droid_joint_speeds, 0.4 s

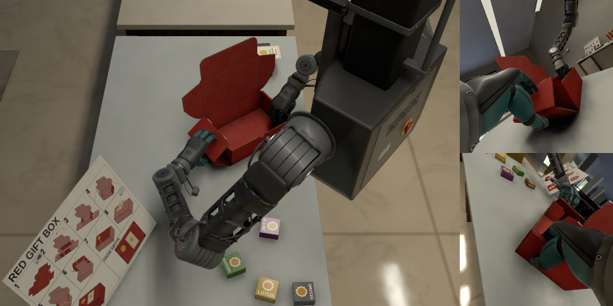R joints 21 64 -61 103 96 -39 -71, 371 -240 34, 3 4 -100, 13 99 5, 4, tips 16 35 124, 21 55 124, 4 54 125, -13 52 122. L joints 19 36 -50 79 142 -48 -113, 453 54 79, 14 -72 -68, -13 67 -73, 67, tips 15 -6 125, 21 -88 126, 4 -88 125, -12 -88 122. Torso joints 451. Base. Camera -321 872 1416, 41 -49 -77, -76 -65 1

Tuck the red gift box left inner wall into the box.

[0.00, 0.00, 0.00, 0.00, 0.00, 0.00, 0.00, 1.00, 0.000, 0.000, 0.000, 0.000, 0.000, 0.000, 0.000, 0.000, 0.000, 0.000, 0.000, 0.000, 0.21, -0.02, -0.23, 0.15, -0.36, 0.14, 0.39, 0.31, 0.000, 0.000, 0.000, 0.000, 0.000, 0.000, 0.000, 0.000, 0.000, 0.000, 0.000, 0.000, 0.001, 0.000, 0.000, 0.000]
